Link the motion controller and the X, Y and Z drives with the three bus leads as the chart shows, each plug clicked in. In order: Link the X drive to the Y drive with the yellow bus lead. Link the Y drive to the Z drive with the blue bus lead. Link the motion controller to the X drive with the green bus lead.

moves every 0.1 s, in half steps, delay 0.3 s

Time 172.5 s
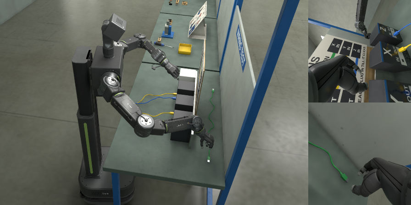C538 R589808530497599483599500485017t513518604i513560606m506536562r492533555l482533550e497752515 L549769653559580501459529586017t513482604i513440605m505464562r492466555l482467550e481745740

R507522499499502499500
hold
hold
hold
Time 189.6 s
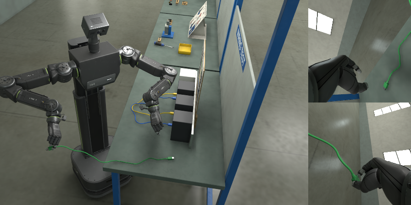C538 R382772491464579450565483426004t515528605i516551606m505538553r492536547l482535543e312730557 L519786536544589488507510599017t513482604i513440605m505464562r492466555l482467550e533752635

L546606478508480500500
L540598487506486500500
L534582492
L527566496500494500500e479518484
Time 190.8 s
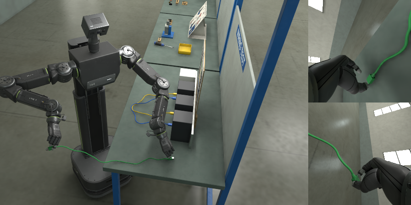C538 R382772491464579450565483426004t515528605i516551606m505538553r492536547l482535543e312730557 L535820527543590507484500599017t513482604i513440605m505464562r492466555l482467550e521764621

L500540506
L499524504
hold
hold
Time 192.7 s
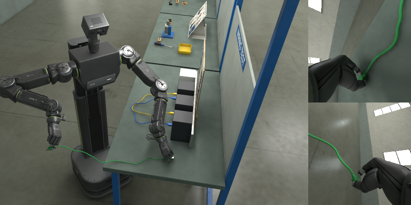C538 R382772491464579450565483426004t515528605i516551606m505538553r492536547l482535543e312730557 L535828528544590507485500599006t512474605i513448606m505464562r492466555l482467550e518767620

Lm500500497l501500498
Lm500500497r500500498l500500498
Lr500500498l500500498
Lm500500497r500500498l500500498
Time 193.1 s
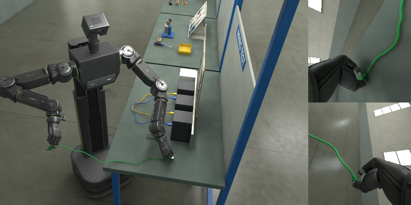C538 R382772491464579450565483426004t515528605i516551606m505538553r492536547l482535543e312730557 L535828528544590507485500599004t513473604i514450605m505464560r492466553l483467548e518768620

hold
Lm500500497r500500498l500500498
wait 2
Lm500499499r499499498l500499499
L501500501
hold
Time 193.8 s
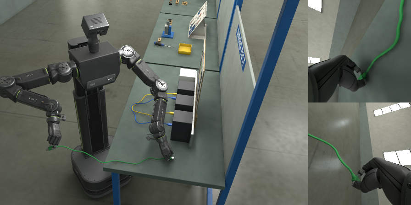C538 R382772491464579450565483426004t515528605i516551606m505538553r492536547l482535543e312730557 L535828528544590507485500599004t513473604i514450605m505463554r492466549l482467544e518767620

hold
L501500501
Rt502516494i501480491
hold
Lt503484495r500499499l500499499
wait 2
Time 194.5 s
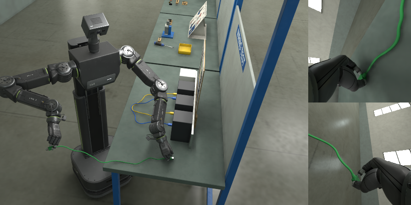C538 R382772491464579450565483426004t515528605i515550606m505538553r492536547l482535543e312730557 L535829528544590507485500599004t513473604i514450605m505463553r491466548l482466543e518767620

hold
hold
Rt500518494i502482492
hold
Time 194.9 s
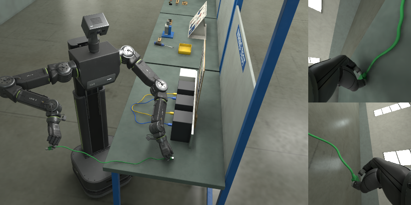C538 R382772491464579450565483426004t516527605i514549605m505538553r492536547l482535543e312730557 L535829527544590507485500599004t513473604i514450605m505463553r491465547l482465542e518767620

hold
hold
hold
hold
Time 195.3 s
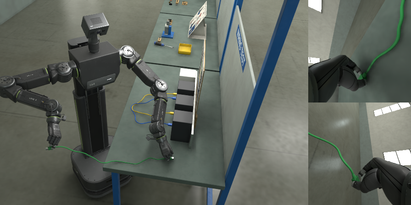C538 R382772491464579450565483426004t516526605i513549605m505538553r492536547l482535543e312730557 L535829527544590507485500599004t513473604i514450605m505463553r491465547l482465542e518767620

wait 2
Rt499518493
hold
R508498506500496500500 L497492503
R529496513500486500500 L493472504497504500500
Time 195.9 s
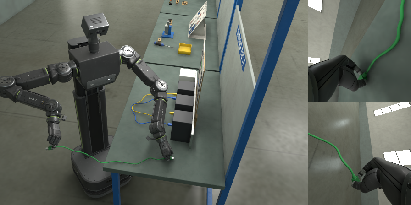C538 R382772491464579450565483426004t515526605i513549605m505538553r492536547l482535543e312730557 L535829527544590507485500599004t513473604i514450605m505463553r491465547l482465542e518767620

R552496522500474500500 L483444505496508499500
R570494530500464500500 L473418509496512499500
R581494533499460501500 L467400515497514497500t503484494r500499500
R584494533501458501500 L466390522497516497500e540454530
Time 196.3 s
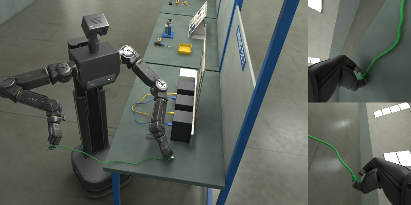C538 R384772492466579449567483428004t514526604i513549605m505538553r492536547l482535543e313730557 L534827528544590507485500599004t513473604i514450605m505463553r491465547l482465542e519767620

R586494534501456501500 L467390532497518497500
R586494534500456500500 L471396539494522497500
R586494534500456500500 L472406546494526497500
R586494534500456500500 L476418551493532496500
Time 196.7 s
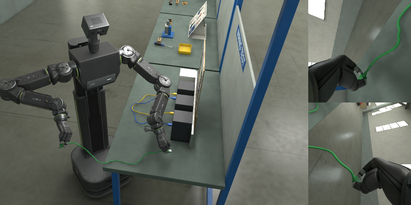C538 R397771496477579443582484445004t513526604i513549605m505538553r492536547l482535543e316732553 L529812529546589501493503600004t514473604i514450605m505463553r492464547l482465542e525762625

R586494531500456500500 L481426555492536494500
R586494531500456500500 L482432559490540493500
R586494531500458500500 L485432565490540493500
R584494533501458501500 L485432570492540494500
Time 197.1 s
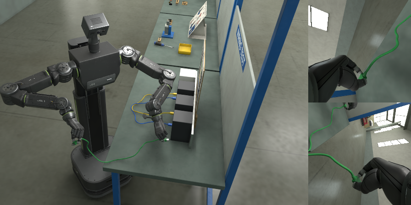C538 R413770502492579439593484468004t513526604i513549605m505538553r492536547l482535543e320735548 L525795536547588490508506599004t515473604i514449605m505463553r492464547l482465542e532755634

R583494531501456501500 L485434573492540494500
R583494531500456500500e553506463 L485436573492540494500
R582494530500458500500e552506464 L486438572492538494500
R573496527500462500500 L488444565493534496500
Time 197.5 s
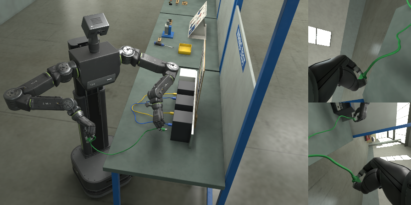C538 R428770507507579440599485493004t512526604i513549605m505538553r492536547l482535543e328738541 L522783546547584474532511594004t515473604i514449605m505463553r492464547l482465542e537749648

R560496522500470500500t503518494 L491454551493528496500
R537496515500482500500 L494472531
R515498507
hold
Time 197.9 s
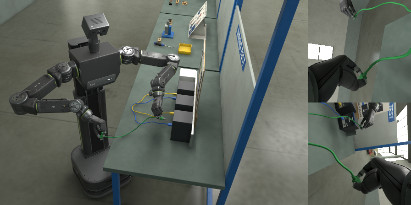C538 R443769512522580443597486518004t512526604i513549605m505538553r492536547l482535543e337740535 L519773558543581460553514584004t515473604i514449605m505463553r492464547l482465542e539742664

R499500501501498499500
hold
hold
hold
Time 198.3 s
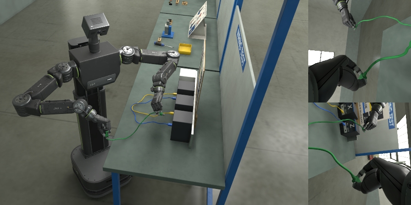C538 R448769513526580445596486526005t513526604i513549605m505538553r492536547l482535543e341740533 L518769561541579455559515580004t515473604i514449605m505463553r492464547l482465542e539740669

hold
hold
Lt501484494 B499500505
B497501514
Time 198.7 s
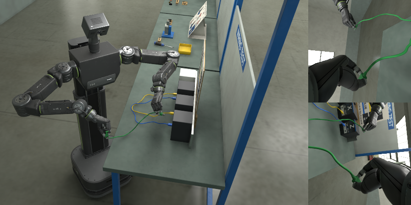C538 R448769513527580446595486526005t513526604i513549605m505538553r492536547l482535543e340740533 L518769561541579455559515580004t515473604i514449605m505463553r492464547l482465542e539740669

L499498504 B495501524
B494501534
B492501544
B491501552
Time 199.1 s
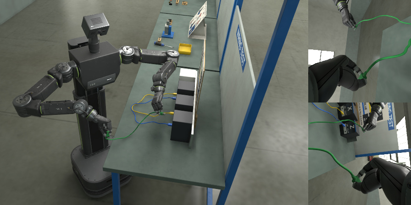C538 R450769514528580447595486528005t513526604i513549605m505538553r492536547l482535543e342740532 L520769563542579456557514581004t515472604i514449605m505463553r492464547l482465542e538740672

B489502559
B488502566
B487502572
B487502576
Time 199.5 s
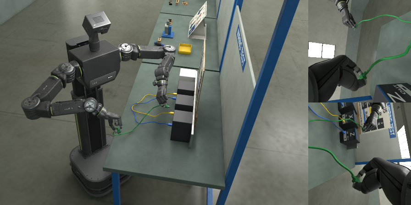C538 R465769524534580450591486540005t513526604i513549605m505538553r492536547l482535543e356740528 L528769581547579462546515587004t514472604i514449605m505463553r492464547l482465542e532740691

B486502578
B485502579
Rt504519494i503483493 B485502580
Lt501485494 B486502579
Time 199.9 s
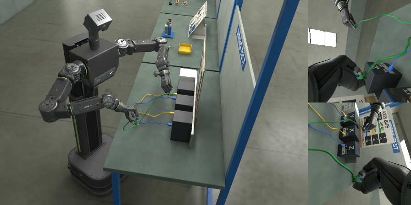C538 R487769543544580459580486558005t513526604i514549605m505538553r492536547l482535543e379740524 L536769613554579473527515595004t514472604i514449605m505463553r492464547l482465542e517740721

B486502576
B487502572
B488501567
B489501560
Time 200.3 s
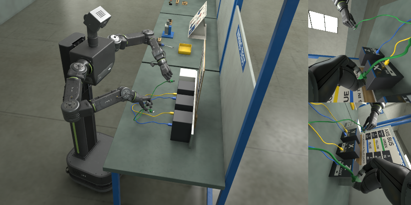C538 R506769571553580471564486576004t513526605i515549605m505538553r492536547l482535543e406740526 L537769650559579486503515599004t514472604i514449605m505463553r492464547l482465542e493740750

B490501553
B492502544
B494501535
B496501526
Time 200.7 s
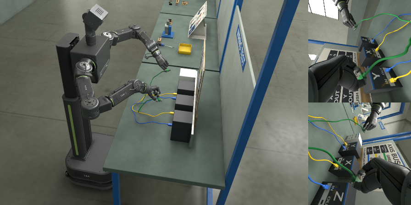C538 R517769596557580482547486587004t513527605i516549606m505538553r492536547l482535543e428740532 L531769680561579499483515597004t514473604i514449605m505463553r492464547l482465542e467740769

B497501516
hold
hold
Rt505519493
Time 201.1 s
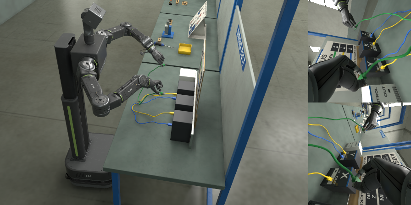C538 R520769611559580488537486592004t514527605i516549606m505538553r492536547l482535543e439740538 L525769696561579505472515595004t514473604i514449605m505463553r492464547l482465542e452740778

hold
hold
hold
Rt502518493
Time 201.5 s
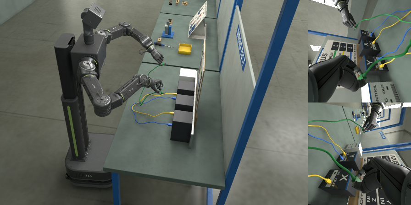C538 R520769613559580489536486592004t514526605i516549606m505538553r492536547l482535543e440740538 L524769698560579506471515595004t514473604i514449605m505463553r492464547l482465542e450740779

hold
hold
hold
hold
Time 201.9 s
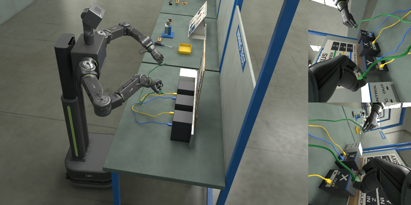C538 R520769613559580489536486592004t516527605i516549606m505538553r492536547l482535543e440740538 L524769698560579506471515595004t514473604i514449605m505463553r492464547l482465542e450740779

hold
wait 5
R499502501 L499502501
R501520510500496503500 L506522503503506503500
R505544523497494506500 L514548509503514506500
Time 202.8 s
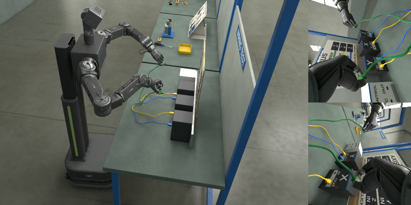C538 R520769613559580489536486592004t516527604i516549606m505538553r492536547l482535543e440740538 L524769698560579506471515595004t514473604i514449605m505463553r492464547l482465542e450740779

R509574536496490510500 L525576512506522509500
R512594547494488511500 L532598516508528511500
R512606553494484514500 L535610519510532513500
R513610554494484514500 L536614518510534513500
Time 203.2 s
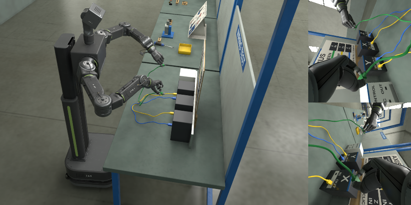C538 R521772614558581490535487593004t516527604i516549606m505538553r492536547l482535543e442742539 L525773698559580505474513596004t514473604i514449605m505463553r492464547l482465542e450741778

R515610553494482514500 L538610516510534513500
R519606551493484515500 L541604513511536514500
R530596540494486514500 L545590509508530511500
R540584530494488511500e550520555 L551574504506524509500
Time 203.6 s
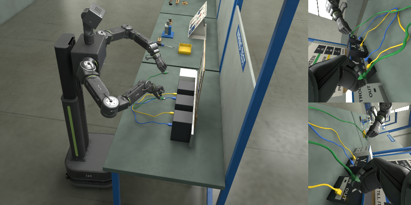C538 R523790623552585491528493596004t516527604i516549606m505538553r492536547l482535543e450749545 L531791701553585499491507599004t514473604i514449605m505463553r492464547l482465542e454745775

R549564516498490507500 L554556498504516504500t501485495i502517493
R552544505499494504500 L554542495504510504500
R545528498499496501500 L547528494504506501500
R537518495499498501500 L535518494503504500500
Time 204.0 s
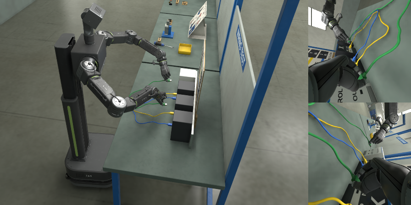C538 R528808630545589493519499598004t516527604i516549606m505538553r492536547l482535543e458755555 L539808703546589494510502600004t514473604i514449605m505463553r492464547l482465542e462753766

R521508496 L520508495
L509502497
hold
hold
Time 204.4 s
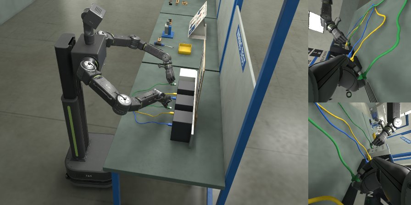C538 R537815631543590493516500599004t516527604i516549606m505538553r492536547l482535543e464756561 L548815702543590493515501599004t514473604i514450605m505463553r492464547l482465542e469757757

hold
hold
R501498499500498500500 L500498497500502500500
R506496497 L503498497500504500500
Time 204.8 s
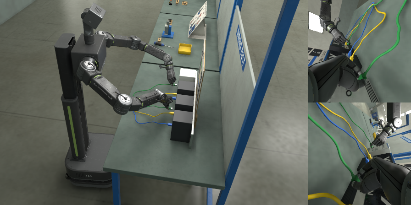C538 R538815631543590493516500599004t516527604i516549606m505538553r492536547l482535543e464757562 L549815702544590493515500599004t514473604i514450605m505463553r492464547l482465542e470758756

R511496497501498499500 L504498496500504500500
R514496497501498499500 L507498496500504500500
R511498497 L506498497
L504498499
R504498499 L504498499
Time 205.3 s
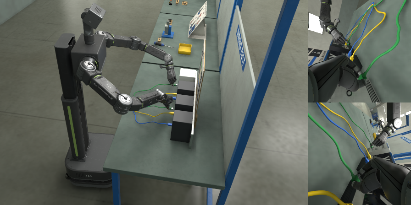C538 R539815630543590494515500599004t516527604i516549606m505538553r492536547l482535543e465756562 L550815701543590492517500599004t514473604i514450605m505463553r492464547l482465542e471758754

R504498499 L504498499
R507498499 L506498497
R507498499 L507498499
hold
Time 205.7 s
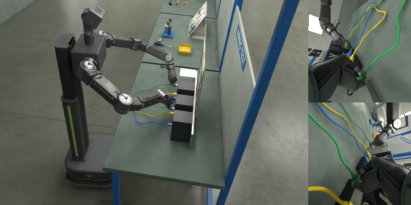C538 R541815630544590494514499599004t516527604i516549606m505538553r492536547l482535543e465757563 L551815701543590492518500598004t514473604i514450605m505463553r492464547l482465542e472758753

R504498499500500500500 L504496499
hold
L501498499
hold
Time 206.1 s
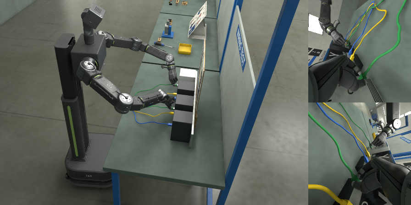C538 R542815630544590495514499599004t516527604i516549606m505538553r492536547l482535543e466757564 L552815701543590492518501598004t514473604i514450605m505463553r492464547l482465542e473758751

Rt500522492i501478490 Lt500481493i503520491
R499500499497498491500t502531485i504470482 L500500500500502492500t502472487i505528484l500500501
R499500499495494486500t502532484i504469481 L500500500502506484500t502471486i505529483e493498510
R497500497492492480500t502532484 L499500499502508479500t502470486i505530483
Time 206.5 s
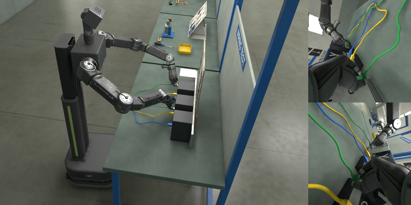C538 R543815630543590495514499599004t517527604i516549606m505538553r492536547l482535543e466757565 L553815701543590492518500598004t514473604i514450605m505463553r492464547l482465542e473758751

R497500497492492477500 L499498499502508476500t502470485
R497502497492492477500 L499500499502508476500
R499502499492492477500 L499500499502508476500
R500500497489492477500 L497500500503508475500
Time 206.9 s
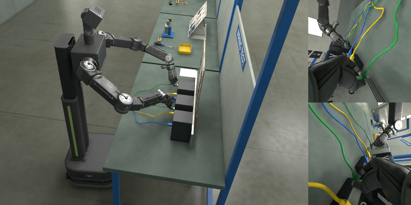C538 R543815630549587494511501599003t516528604i514549605m505538553r492536547l482535543e465757564 L553815701549587491521499598004t514473604i514451605m505463553r492464547l481465543e472758753

R500500497489492477500 L499500499503510475500
R504500496486486486500 L504500499509514480500
R511498495482480493500t500531484 L511498497514520489500
R517498495482480498500 L516498496517520495500
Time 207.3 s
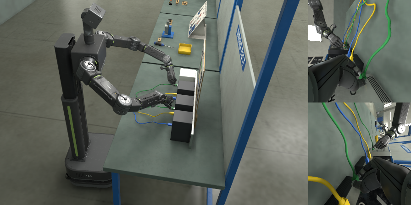C538 R543815630561579492507505600003t517528604i514549605m505538553r492536547l482535543e464758562 L553815701560579489525494597003t514472604i513450605m505463553r492464547l481465543e469760756

R521498493484484501500e524476519 L520498495516516496500
R521500493t496530485i507468481 L523498495
R524500493 L523500495504504499500t497471486i506530482l500500499
R521502493499498499500t493528486 L520500495501502499500
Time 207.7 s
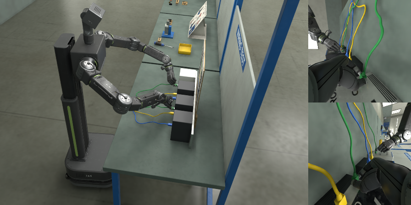C538 R544815630566574491497514599002t519529604i513550605m505538553r492536547l482535543e465756563 L554815701566575488534485593003t517472604i513450605m505463553r492464547l481465543e469760755

R514502495501502499500 L514500497499498499500
R509502494510512496500 L507500499490488501500t494473487i506531482
R503502497520524495500t491528486i507467480 L501502499480478502500
R497502497527530496500 L497502500473470504500
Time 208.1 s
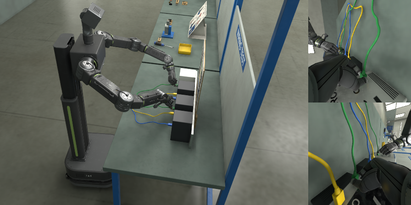C538 R545815630566575491493518598001t521530603i513550605m505538553r492536547l482535543e467754565 L556815700566575488538481591002t519471603i514450605m505463553r492464547l481465543e472760752

R494500500528532495500 L494500500473468504500
R496500499521522496500 L494500500480476502500
L496498499
L499498499494496500500
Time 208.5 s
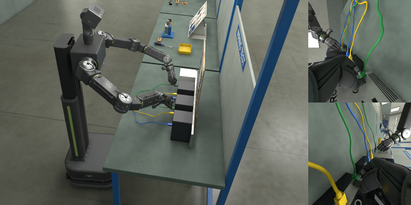C538 R545815630566575491504509600002t518529604i513550605m505538553r492536547l482535543e465757563 L555815700566575488528490595003t516471604i513450605m505463553r492464547l481465542e469761754

R499498499501502499500 L499498499e501498499
Le504494499
hold
hold
